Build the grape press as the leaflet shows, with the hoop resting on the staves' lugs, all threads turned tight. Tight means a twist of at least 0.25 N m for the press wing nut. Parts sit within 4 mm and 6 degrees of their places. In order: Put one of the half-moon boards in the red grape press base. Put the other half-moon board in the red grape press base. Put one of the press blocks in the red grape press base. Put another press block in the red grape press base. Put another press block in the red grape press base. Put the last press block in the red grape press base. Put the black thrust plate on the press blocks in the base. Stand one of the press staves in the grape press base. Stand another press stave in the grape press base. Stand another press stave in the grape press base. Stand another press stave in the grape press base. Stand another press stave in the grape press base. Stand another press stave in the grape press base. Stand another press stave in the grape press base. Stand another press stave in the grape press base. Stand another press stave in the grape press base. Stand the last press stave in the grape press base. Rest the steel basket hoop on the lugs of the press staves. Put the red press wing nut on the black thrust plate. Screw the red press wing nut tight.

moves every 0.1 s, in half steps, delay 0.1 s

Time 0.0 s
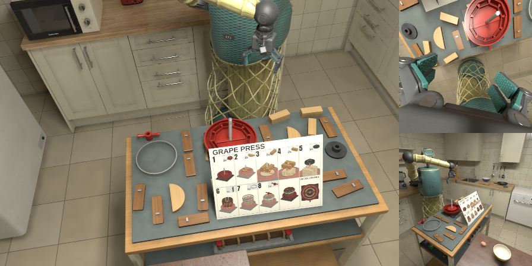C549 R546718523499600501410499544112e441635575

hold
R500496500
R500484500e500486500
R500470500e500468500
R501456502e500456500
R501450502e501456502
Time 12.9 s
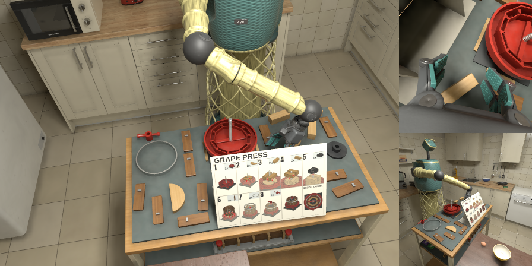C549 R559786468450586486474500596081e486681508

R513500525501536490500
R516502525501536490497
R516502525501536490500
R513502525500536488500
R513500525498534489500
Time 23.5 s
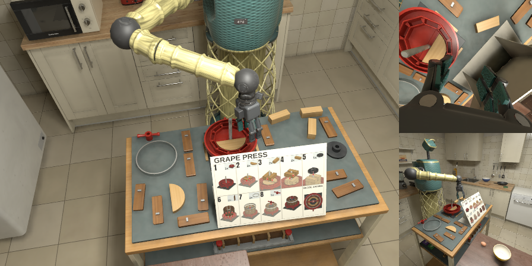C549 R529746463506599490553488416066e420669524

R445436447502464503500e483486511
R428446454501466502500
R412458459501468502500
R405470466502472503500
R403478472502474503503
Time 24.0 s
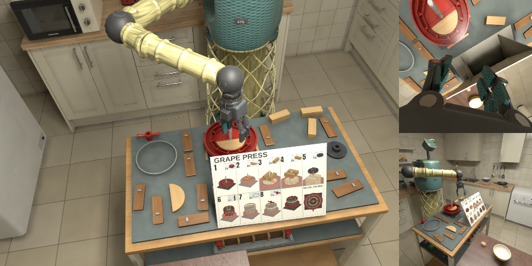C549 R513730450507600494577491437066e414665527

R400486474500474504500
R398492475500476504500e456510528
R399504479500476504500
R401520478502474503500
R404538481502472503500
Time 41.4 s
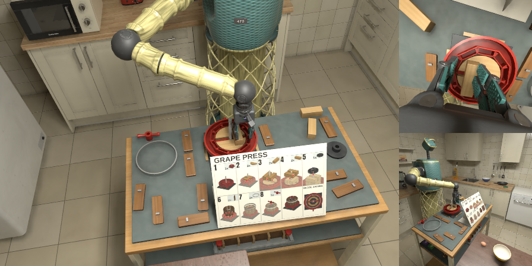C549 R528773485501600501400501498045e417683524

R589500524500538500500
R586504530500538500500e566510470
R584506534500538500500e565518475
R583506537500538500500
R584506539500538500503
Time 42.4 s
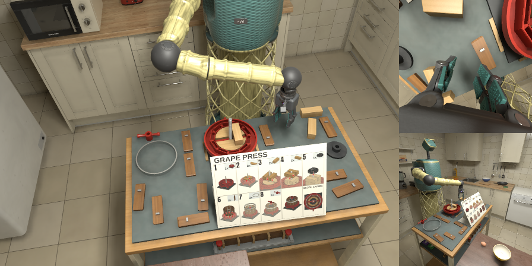C549 R574776505500600500424500565050e455689510

R564510556500538500503
R558510558502538499500
R552510555502538499500
R547510555499538498500
R546508556500538500500
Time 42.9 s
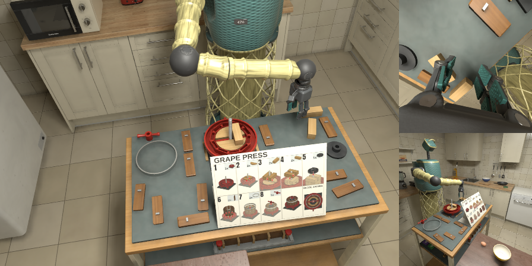C549 R590779520500600500452500588053e472694508

R541508557500536500500
R538510556502538499500e543528504
R537516554502538499500e541532505
R534522549500534500500e542532506
R522532531500520500500e528530506
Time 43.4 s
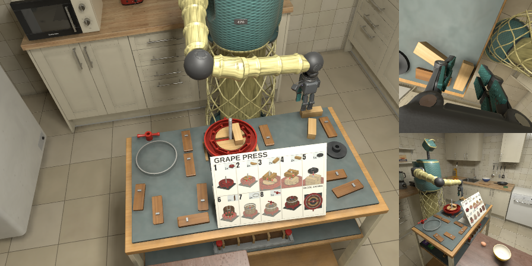C549 R601783535500600501485499599053e484700509

R508536512
R498526501
R498510497
hold
R501500502
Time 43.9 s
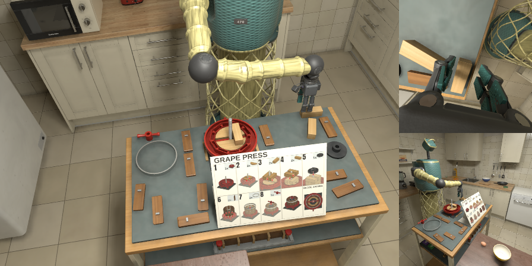C549 R603789537500600501491499600053e488705510

hold
hold
hold
R500500500
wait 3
R498520497
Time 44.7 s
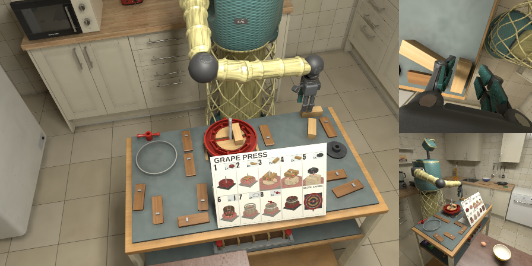C549 R603789537500600501491499600053e488705510

R498536494497500499500
R498538494
R499530498
R500518500
hold
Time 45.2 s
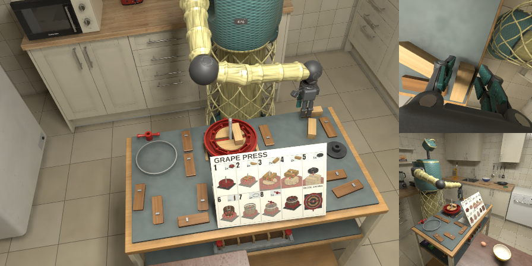C549 R602797536500600499491501600053e488708510

hold
R500498500500500500472
hold
hold
hold
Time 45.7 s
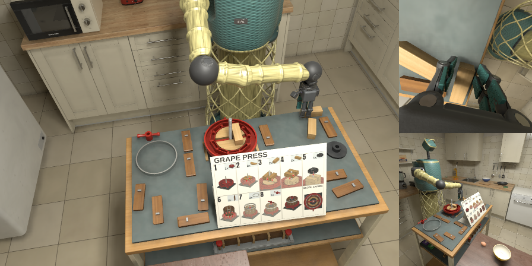C549 R603797536501600499491501600037e489709510

hold
hold
R498468501500498500500
R497434502500496500500
R490408506500492500500e485450491
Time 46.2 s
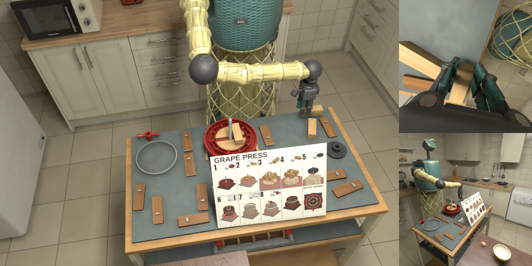C549 R602793536501600499490501599035e488707510

R483398511501486502500e480446491
R481392512501482502500e479440492
R481390512500482500500
R481392512500482500500
R480392513501480502500
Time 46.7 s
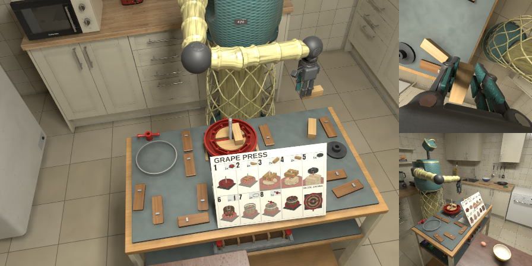C549 R598765539501600499476501597035e483691508

R480392513501480502500e481440500
R479394511501480502500e477448501
R471394507500480500500e469448503
R462396500500478500500
R447404491501474502500
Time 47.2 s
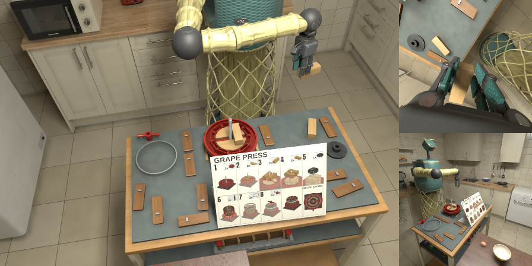C549 R591736541501600499458501591035e476675508

R436412482501472502500
R424430470501474502500e418476512
R416444461500472500500e405490515
R409464454500472500500e399500520
R404478447501474502500e396506524
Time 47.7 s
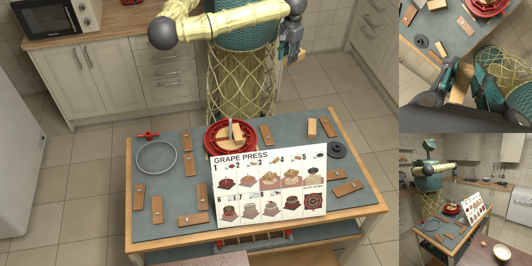C549 R572716534501600499436501577035e456665511

R405492444501476502500e399514527
R407500441498478501500e401518530
R407510441498478501500e403524534
R407514441499480503500e411522536
R409520440499480503500e417526537
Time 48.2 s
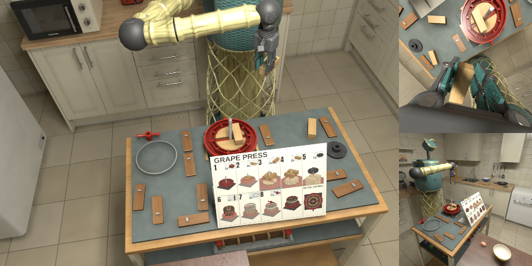C549 R546716519501600500421501561035e428669520

R412524440500480500500
R412528440500482500500
R412528440498482501500
R412532440498480501500e434530542
R416534440498478501500e440532541
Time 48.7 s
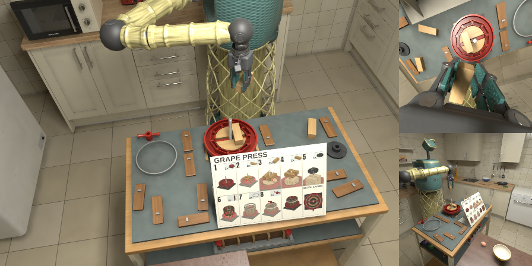C549 R521723503501600500411501546035e406676531

R419538440498478501500e448528538
R421542439499478503500e455526534
R426550440498474501500
R434560442500472500500
R450572444498470501500
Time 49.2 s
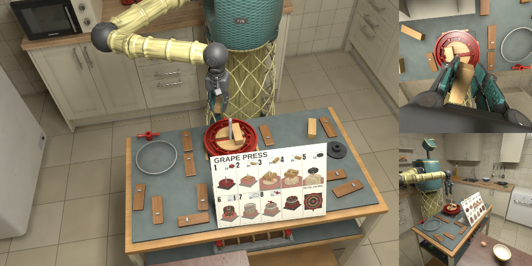C549 R500735487501600500403501525035e393684541

R475588454498468501500e499542503
R508596471498468501500e517550489
R536598486500470500500e529550479
R549596495498472501500e536546475
R549594499498476501500
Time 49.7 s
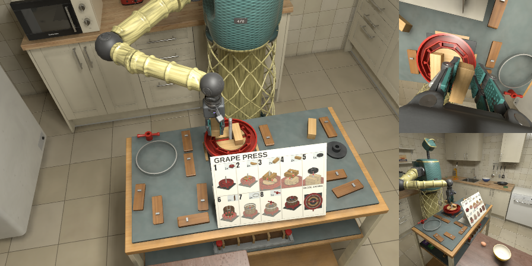C549 R498760478501600500400501496035e394695541

R537570502499486498500
R523546507499494498500
R514524507
R508508505500500500500
R504500502
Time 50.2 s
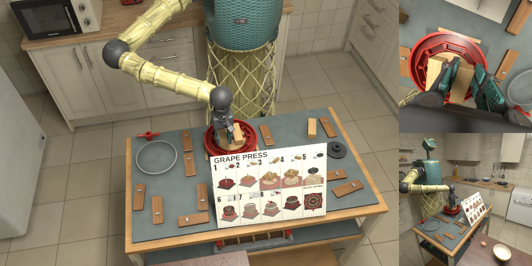C549 R505774479501600499401501486035e400703537

hold
hold
R510508508503500501500
R517518515
R515524512
